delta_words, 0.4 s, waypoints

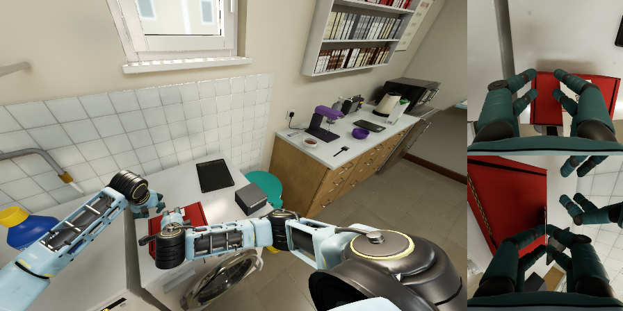R -216 534 315, -31 64 70, -26 -77 59, 0, tips 19 -5 129, 19 6 130, -19 6 130, -19 -4 129. L -318 530 355, -16 94 30, 88 0 47, 24, tips 18 20 131, 19 -20 131, -19 -20 131, -19 20 131. Base. Camera 675, 0 61 80, 100 0 0

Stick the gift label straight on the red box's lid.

R right 7 down 33 near 12 tipaway 0t500512493i500479488m500479488r500519489 L right 65 down 28 away 24 cw 3 open 1t500500500i500500500m500500500r500500500 B500500500
